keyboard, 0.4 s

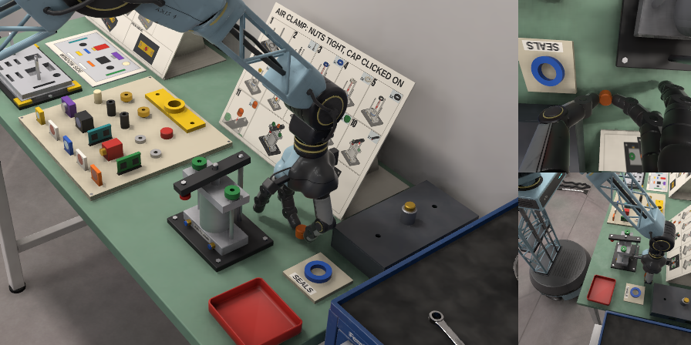R 118 949 1116, 0 100 0, -60 0 80, 19, tips 0 -21 175, 30 98 175, 0 22 178, -30 98 175. Base. Camera 981, 2 60 80, 100 -4 0

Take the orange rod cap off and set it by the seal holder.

> f8 x15 thumb 0 2 -1 index 0 -3 1 middle 0 -3 -1 ring 0 -3 1
